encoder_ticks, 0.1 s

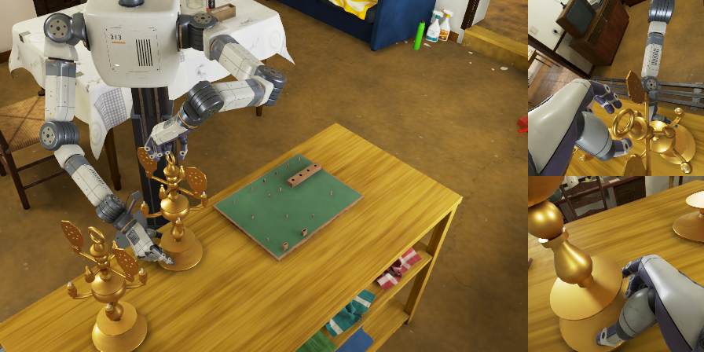R joints 33 7 -56 57 73 -21 16, 577 112 847, -14 75 -64, 98 18 0, 63, tips 11 -8 123, 15 96 126, 6 43 75, -10 40 66, -22 39 60. L joints 82 37 -62 79 109 -89 -51, 573 143 1235, 0 0 -100, 8 100 0, 48, tips 15 -15 124, 24 -78 125, 6 -78 126, -10 -40 66, -22 -39 59. Torso joints 844. Base. Camera 1691 295 2156, -74 7 -66, 6 100 4
2425,2130,1407,2693,2879,1813,2231,63,11,-8,123,15,96,126,6,43,75,-10,40,66,-22,39,60,2986,2472,1340,2951,3291,1039,1473,48,15,-15,124,24,-78,125,6,-78,126,-10,-40,66,-22,-39,59,844,0,0,2048

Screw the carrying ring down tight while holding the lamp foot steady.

2424,2186,1420,2762,2874,1782,2259,63,12,-9,123,14,99,125,6,44,75,-10,40,66,-21,39,60,2997,2483,1343,2975,3273,1060,1546,48,14,-15,124,24,-78,126,6,-78,125,-10,-40,65,-21,-39,59,844,0,0,2048
